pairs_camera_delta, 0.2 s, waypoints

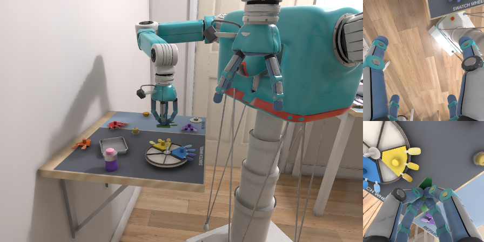R -58 -2 787, -3 93 38, 8 -37 92, 7, tips 0 -9 123, 9 0 123, 0 11 123, -11 0 123. L 134 -54 456, -3 92 38, -41 -36 84, 126, tips 0 73 123, 73 0 123, 0 -73 123, -73 0 123. Base. Camera 383, 3 -93 -38

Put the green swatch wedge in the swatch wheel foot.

R: position x=+19 y=+14 z=-31 rotation rx=+0.2 ry=-17.7 rz=-7.0 grip=-7 thumb thumb_x=+0 thumb_y=+8 thumb_z=-4 index index_x=-13 index_y=+0 index_z=-7 middle middle_x=+0 middle_y=-15 middle_z=-8 ring ring_x=+14 ring_y=+0 ring_z=-8 | L: position x=+0 y=+0 z=+0 | base forward=+0 left=+0 turn_left=+0.0
